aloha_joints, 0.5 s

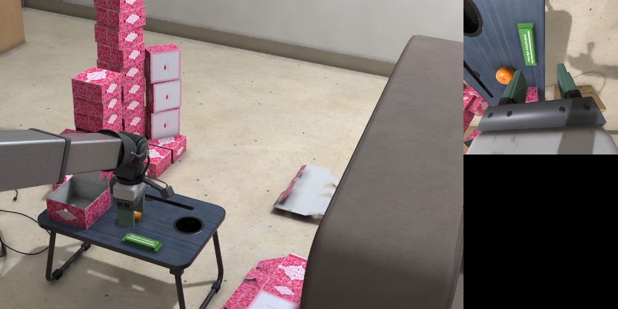R joints -44 66 210 186 0 -66 80, 559 594 362, 0 0 -100, -60 -80 0, 54. Camera 242 -666 1273, 36 79 -49, 92 -39 5
[-0.765, 1.160, 0.210, 0.186, 0.000, -1.158, 1.404, 0.57]

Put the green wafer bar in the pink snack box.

[-0.764, 1.132, 0.231, 0.207, 0.004, -1.127, 1.547, 0.54]
